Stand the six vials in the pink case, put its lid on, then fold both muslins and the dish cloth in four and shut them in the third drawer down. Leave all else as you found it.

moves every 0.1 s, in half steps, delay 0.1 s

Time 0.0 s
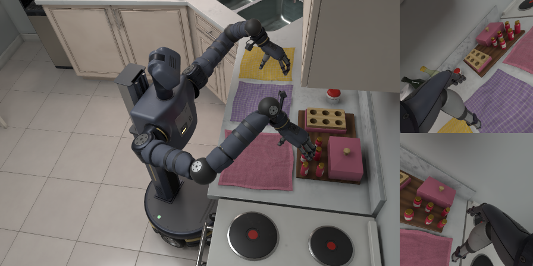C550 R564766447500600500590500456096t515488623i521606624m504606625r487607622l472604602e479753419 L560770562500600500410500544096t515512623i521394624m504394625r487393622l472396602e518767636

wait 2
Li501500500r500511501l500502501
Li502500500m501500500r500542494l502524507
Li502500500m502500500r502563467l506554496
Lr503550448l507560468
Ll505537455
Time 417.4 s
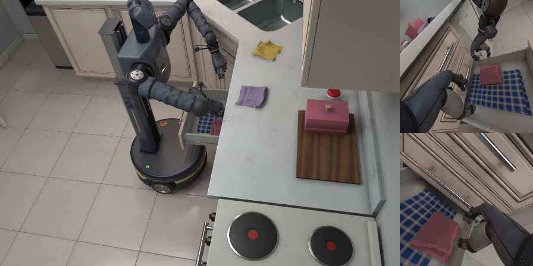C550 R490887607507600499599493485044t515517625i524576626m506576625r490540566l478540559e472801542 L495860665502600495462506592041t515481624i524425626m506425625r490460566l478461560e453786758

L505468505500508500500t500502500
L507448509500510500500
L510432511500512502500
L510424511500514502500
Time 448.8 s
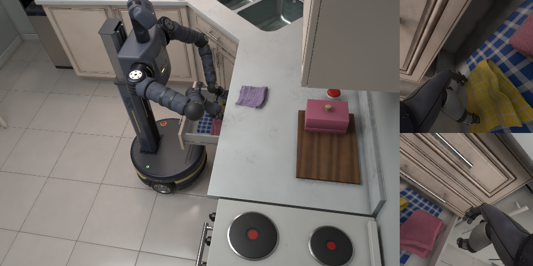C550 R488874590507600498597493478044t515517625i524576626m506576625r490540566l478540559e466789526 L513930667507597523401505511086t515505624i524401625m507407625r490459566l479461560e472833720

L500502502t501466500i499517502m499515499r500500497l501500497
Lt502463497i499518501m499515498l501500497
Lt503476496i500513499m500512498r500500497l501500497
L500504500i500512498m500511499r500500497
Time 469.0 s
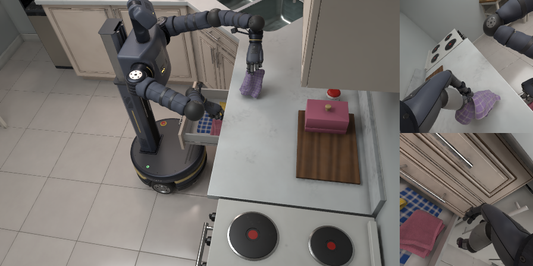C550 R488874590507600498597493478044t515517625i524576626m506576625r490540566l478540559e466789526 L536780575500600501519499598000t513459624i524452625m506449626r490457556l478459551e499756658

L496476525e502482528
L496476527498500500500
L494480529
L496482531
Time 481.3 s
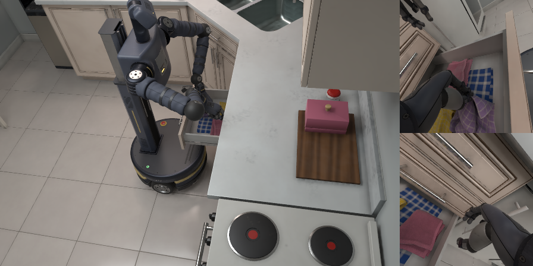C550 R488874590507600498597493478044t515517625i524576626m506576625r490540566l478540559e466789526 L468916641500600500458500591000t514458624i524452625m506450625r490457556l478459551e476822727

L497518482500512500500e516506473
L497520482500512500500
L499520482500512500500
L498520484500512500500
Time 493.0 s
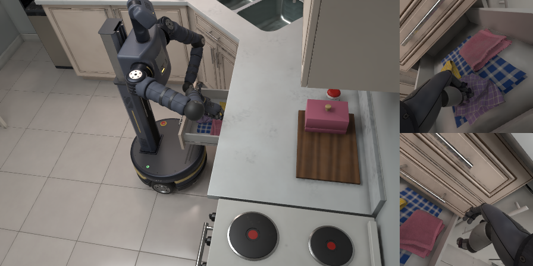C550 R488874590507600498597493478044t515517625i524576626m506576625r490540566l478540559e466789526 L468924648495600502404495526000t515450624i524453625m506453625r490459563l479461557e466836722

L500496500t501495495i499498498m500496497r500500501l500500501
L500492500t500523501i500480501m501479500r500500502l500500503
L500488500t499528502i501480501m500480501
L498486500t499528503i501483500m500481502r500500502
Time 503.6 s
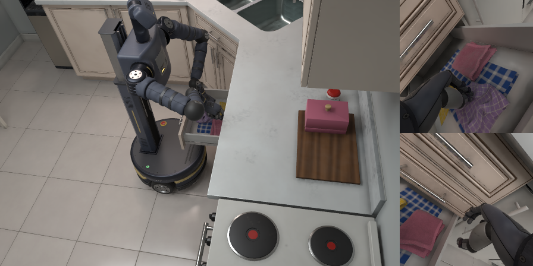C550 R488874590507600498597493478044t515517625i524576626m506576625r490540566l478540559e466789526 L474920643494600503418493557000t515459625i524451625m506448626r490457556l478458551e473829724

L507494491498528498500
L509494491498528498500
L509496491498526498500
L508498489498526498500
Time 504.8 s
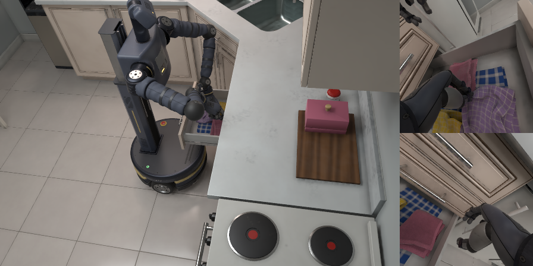C550 R488874590507600498597493478044t515517625i524576626m506576625r490540566l478540559e466789526 L479919636500600501467499594000t515459625i524451625m506448626r490457556l478458551e485818719

L506504487498526500500
L506504487498528500500
L506504485500528500500
L504506485500528500500
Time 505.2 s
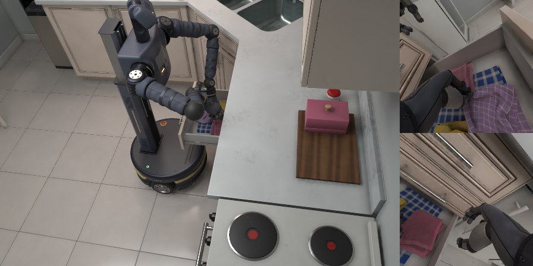C550 R488874590507600498597493478044t515517625i524576626m506576625r490540566l478540559e466789526 L480920633500600499487501599000t515459625i524451625m506448626r490457556l478458551e490815713

L504506485500526500500
L504506489500524500500
L503504492500520500500
L503502492500514500500
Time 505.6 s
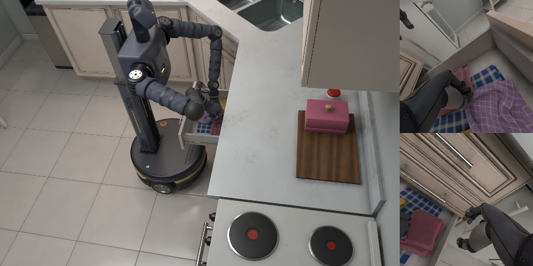C550 R488874590507600498597493478044t515517625i524576626m506576625r490540566l478540559e466789526 L481921630500600499506501600000t515459625i524451625m506448626r490457556l478458551e494813706

L501502494500510500500
hold
hold
hold
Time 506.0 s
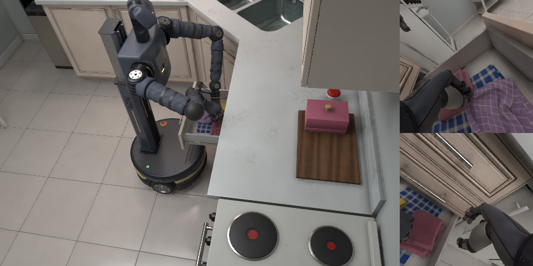C550 R488874590507600498597493478044t515517625i524576626m506576625r490540566l478540559e466789526 L481921629500600499512501599000t515459625i524451625m506448626r490457556l478458551e496811702

L498504500t507456472i493520489m498522485r500500501
L496506501502502500500t503476487i497506496m500508493r500502502l501501503
L498506498t501505498i501487500m500490498r500502506l501503505
L499504496500500500500t500518500i501480501m500483500l501502507
L497504494t500522501i500481500m500482501
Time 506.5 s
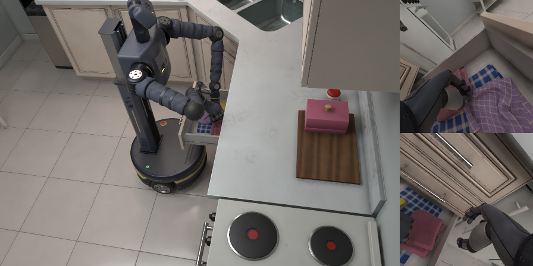C550 R488874590507600498597493478044t515517625i524576626m506576625r490540566l478540559e466789526 L481922629500600500513500599000t515458623i524447625m506445624r490459559l479460554e496812701

L497502494t499516501i499489500m500489501r500500502l500500504
L499502494t500505500i499497499m500497500r500500502l500500502
L499500492m500501500r500500502
L497498492t500499500i500501500r500500502
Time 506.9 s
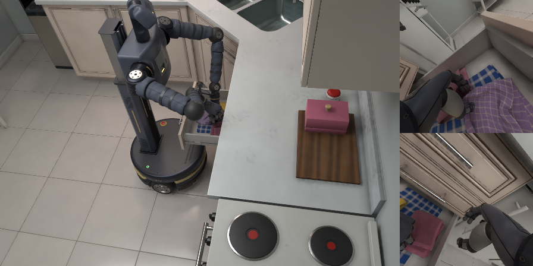C550 R488874590507600498597493478044t515517625i524576626m506576625r490540566l478540559e466789526 L481923628500600500512500599033t515477624i524429625m506429625r490460563l479461559e496813700

L497498494r500500502
L499496494
L499492494
L499488496
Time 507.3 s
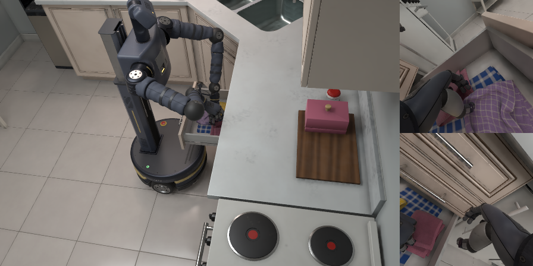C550 R488874590507600498597493478044t515517625i524576626m506576625r490540566l478540559e466789526 L480922627500600500512500599031t515477624i524430625m506430625r490460566l479461560e496813699

L500484498
L500480500
L500476502
L499476504500496500500
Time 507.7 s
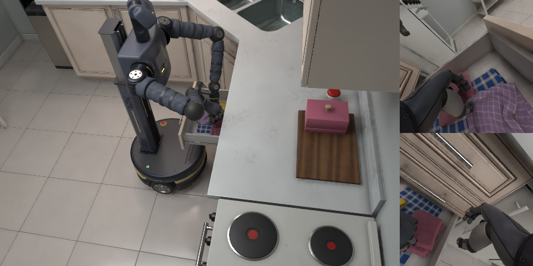C550 R488874590507600498597493478044t515517625i524576626m506576625r490540566l478540559e466789526 L480919626500600500512500599031t515477624i524430625m506430625r490460566l479461560e497810699

L497478507500490500500
L498478512500482500500
L496480517500476500500
L493484519502472502500e487502538
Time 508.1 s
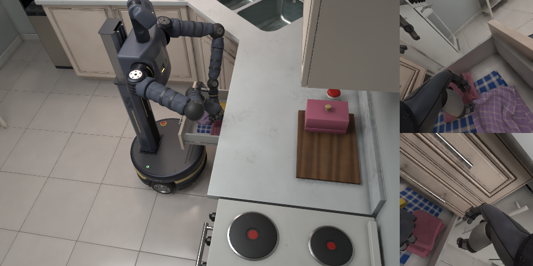C550 R488874590507600498597493478044t515517625i524576626m506576625r490540566l478540559e466789526 L480914628500600500505500600031t515477624i524430625m506430625r490460566l479461560e498807703

L491488522502472502500e485506537
L493492519500470500500e479514537
L493498521500470500500e475520538
L493498521502470502500e473522536
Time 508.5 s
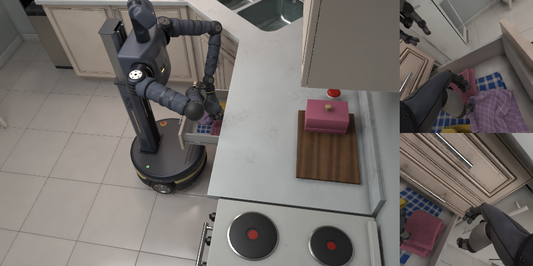C550 R488874590507600498597493478044t515517625i524577626m506576625r490540566l478540559e466789526 L478911632499600501483499599031t515477624i524430625m506430625r490460566l479461560e494809712

L491498522502470502500e473520534
L491498522502470500500
L491500520502472500500
L491500522500472502500
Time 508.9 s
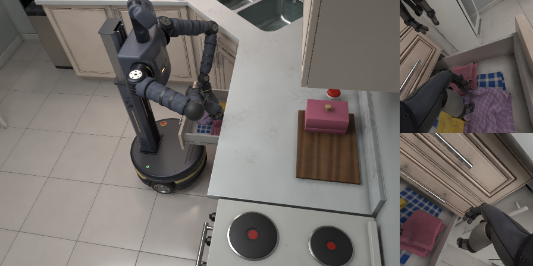C550 R488874590507600498597493478044t515517625i524576626m506576625r490540566l478540559e466789526 L477911637498600502462498592031t515477624i524430625m506430625r490460566l479461560e488813719

L493498521500470502500
L493498521502470500500
L491498522502470500500
L491498520502470500500e482514513
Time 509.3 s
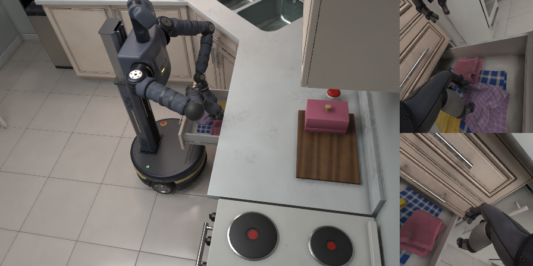C550 R488874590507600498597493478044t515517625i524576626m506576625r490540566l478540559e466789526 L475911641497600502442497581031t515477624i524430625m506430625r490460566l479461560e482817725

L493498521502470500500
L493500521500472502500
L491500522500470502500
L491498522502470500500
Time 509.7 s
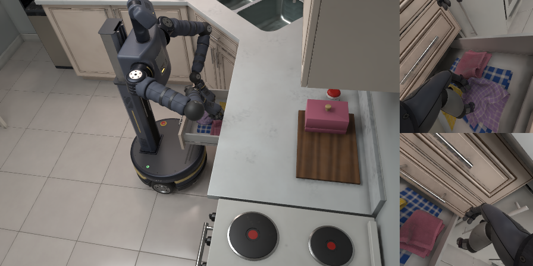C550 R488874590507600498597493478044t515517625i524576626m506576625r490540566l478540559e466789526 L473910646496600502426495567031t515477624i524430625m506430625r490460566l479461560e478819728

L493498519502470500500
L493498519502470502500e488510504
L493498521502472502500e490508503
L491500520502476502500e488510504
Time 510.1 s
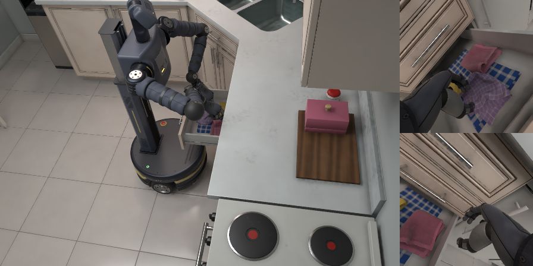C550 R488874590507600498597493478044t515517625i524576626m506576625r490540566l478540559e466789526 L472910650495600502412494548031t515477624i524430625m506430625r490460566l479461560e474822730

L492500515502478500500e488510504
L496498511500484500500e492506501
L499500506500490500500
L501500504
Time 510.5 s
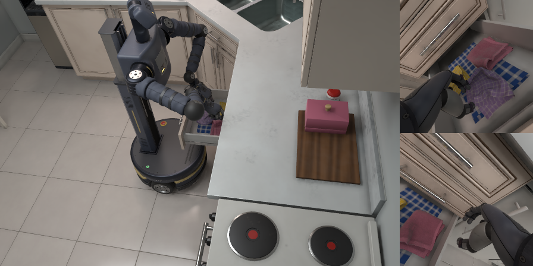C550 R488874590507600498597493478044t515517625i524576626m506576625r490540566l478540559e466789526 L470910654494600502406493533031t515477624i524430625m506430625r490460566l479461560e471824731

L500500500500498500500
hold
L498500500
hold
L498508500
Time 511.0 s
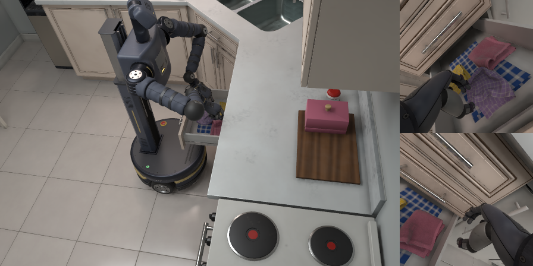C550 R488874590507600498597493478044t515517625i524576626m506576625r490540566l478540559e466789526 L470910654494600502405493531031t515477624i524430625m506430625r490460566l479461560e471824731

L498516500500498500500
L496524501500494498500
L494528501500492498500
L494532503500494498500
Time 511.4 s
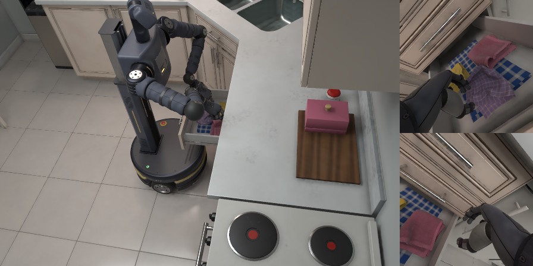C550 R488874590507600498597493478044t515517625i524576626m506576625r490540566l478540559e466789526 L469913654494600502404494529031t515477624i524430625m506430625r490460566l479461560e470826730

L494532501500494498500
L496528501500494498500
L496524501500494498500e498514488
L496518501
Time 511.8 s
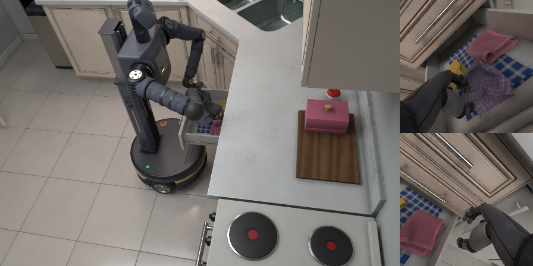C550 R488874590507600498597493478044t515517625i524577626m506576625r490540566l478540559e466789526 L468919655495600501403495524031t515477624i524430625m506430625r490460566l479461560e468831728

L498510500
L498506502
hold
L500500500
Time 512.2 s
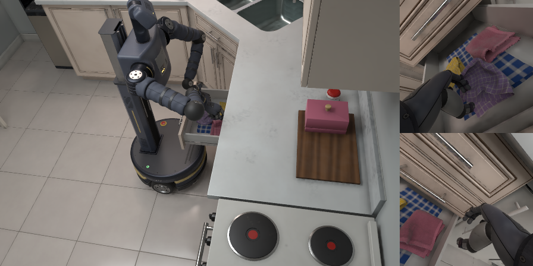C550 R488874590507600498597493478044t515517625i524576626m506576625r490540566l478540559e466789526 L468922655496600501403496523031t515477624i524430625m506430625r490460566l479461560e468832726

hold
L500500500500498500500
L502502498500498498500
L502506498499498496500
L500508498
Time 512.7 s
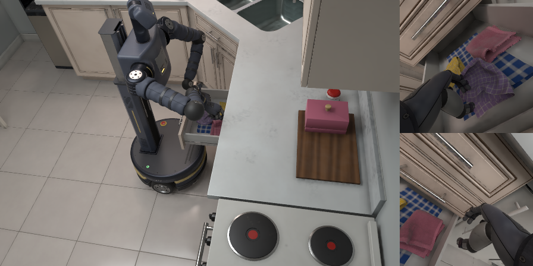C550 R488874590507600498597493478044t515517625i524576626m506576625r490540566l478540559e466789526 L468923655497600501403497522031t515477624i524430625m506430625r490460566l479461560e467832726

L500510500
L500510500
L500510500
L500508500
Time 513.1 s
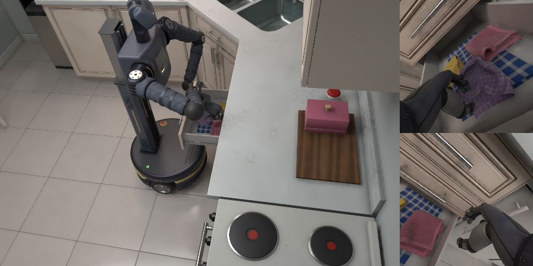C550 R488874590507600498597493478044t515517625i524576626m506576625r490540566l478540559e466789526 L468925655497600501402497522031t515477624i524430625m506430625r490460566l479461560e467834725

L500508500
L500508500
L500508500
L500508500
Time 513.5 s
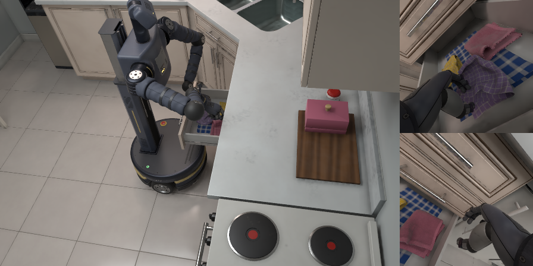C550 R488874590507600498597493478044t515517625i524576626m506576625r490540566l478540559e466789526 L468927655497600501402497522031t515477624i524430625m506430625r490460566l479461560e466835725

L500506500
L500504500
L500502500
L500502500
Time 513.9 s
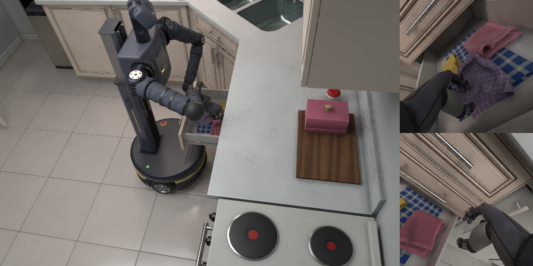C550 R488874590507600498597493478044t515517625i524576626m506576625r490540566l478540559e466789526 L468928655497600501402497522031t515477624i524430625m506430625r490460566l479461560e466835724

L500502500
L500502500
L500502500
L500504500
